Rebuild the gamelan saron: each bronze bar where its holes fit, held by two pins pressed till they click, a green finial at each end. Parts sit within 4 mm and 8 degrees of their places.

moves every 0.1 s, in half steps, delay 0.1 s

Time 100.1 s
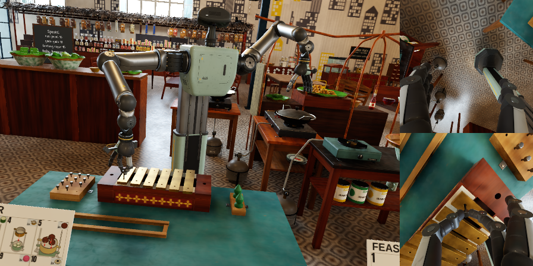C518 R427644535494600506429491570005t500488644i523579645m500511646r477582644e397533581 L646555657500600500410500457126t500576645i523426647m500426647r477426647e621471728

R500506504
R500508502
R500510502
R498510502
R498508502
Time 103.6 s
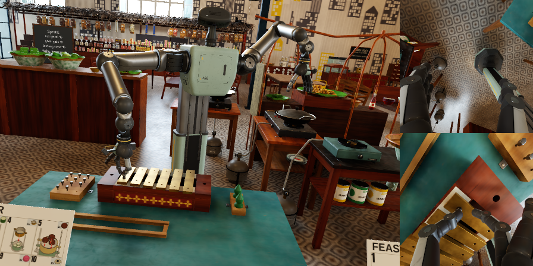C518 R425648538495600504429494570016t500484643i523603629m500518646r477602629e394534585 L646555657500600500410500457126t500576645i523426647m500426647r477426647e621471728

R490492505t500488504
R478476504t500488504m500502500
R448480502t500494502
R419496505502500500500t500502499
R403512508t500505498
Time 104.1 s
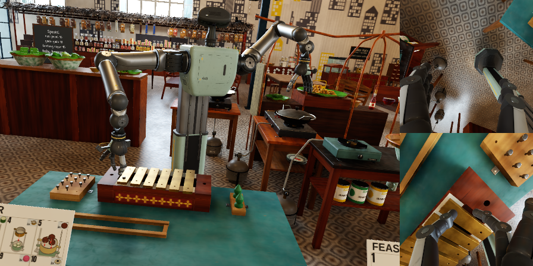C518 R416645538495600505429493570029t500473647i523603629m500520646r477602629e391534588 L646555657500600500410500457126t500576645i523426647m500426647r477426647e621471728

R403520508502500502500
R403526506
R403530504
R405536504500500502500
R413540505
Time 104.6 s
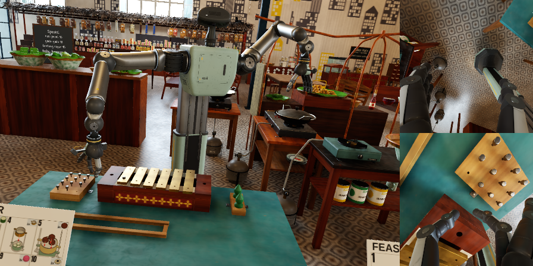C518 R390653539494600507429491570025t500478645i523603629m500520646r477602629e389534592 L645555657500600500410500457126t500576645i523426647m500426647r477426647e621471728

R435540505500500502500
R460540503
R482538503
R496530502
R502516502
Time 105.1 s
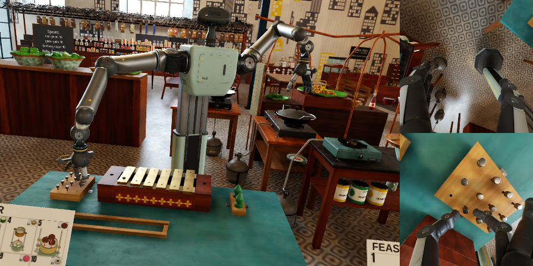C518 R377664540494600507429490570025t500478645i523603629m500520646r477602629e393539587 L645555657500600500410500457126t500576645i523426647m500426647r477426647e621471728

R502504504
hold
hold
R502500502t500502500m500499500
Rt500505500m500496500
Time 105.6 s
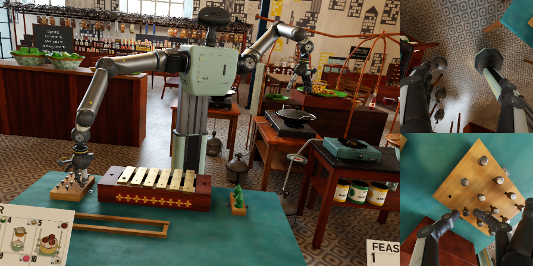C518 R377666540493600507429490570025t500478645i523603629m500520646r477602629e393540586 L645555657500600500410500457126t500576645i523426647m500426647r477426647e621471728

R502500502t500505500
Rt500505500m500496500
R500498502t500505500m500496500
Rt500505500m500496500
Rt500505500m500496500
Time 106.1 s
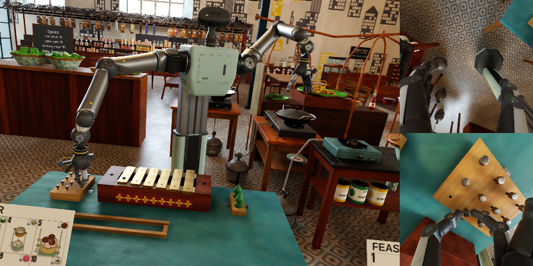C518 R377666540493600507429490570013t500484645i523603629m500515646r477602629e394540586 L645555657500600500410500457126t500576645i523426647m500426647r477426647e621471728

Rt500505500m500495500
Rt500505498i500499501m500492497r500499501
Rt500516492i500495504m500475487r500497503
Rt500526485i500494505m500462474r500494505
Rt500528483i500494505m500459471r500494505
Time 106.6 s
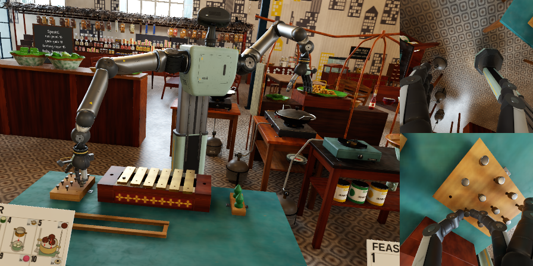C518 R377666540493600507429490570007t500488645i523600631m500512646r477601630e394540586 L645555657500600500410500457126t500576645i523426647m500426647r477426647e621471728

Rt500528483i500494505m500459471r500494505
Ri500494505r500494505
Rt500527484i500493505r500493505
Ri500493504r500493505
R502494502i500494504r500493504
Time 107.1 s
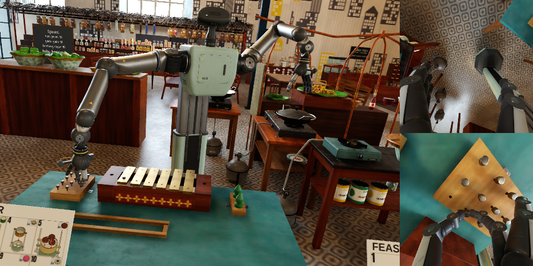C518 R377666540493600507429490570006t500489644i523591638m500512646r477592638e394540586 L645555657500600500410500457126t500576645i523426647m500426647r477426647e621471728

R500478502i500493504r500493504
R502458504i500493504
R515444509i500496502r500494503
R531438515i500497502
R554438524i500497501r500495502
